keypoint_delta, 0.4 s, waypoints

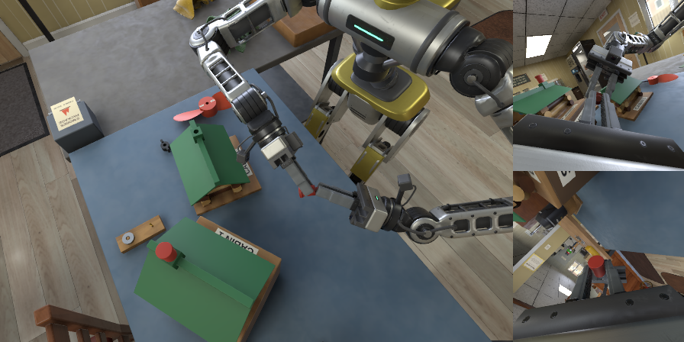R 82 582 278, 56 44 -70, 18 76 62, 25. L 114 581 270, -93 -15 32, 16 63 76, 11. Base. Camera 771, -4 88 48, 100 4 0

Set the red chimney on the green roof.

R500500500504518515496481485 L500500500504514518496485483 B500500500
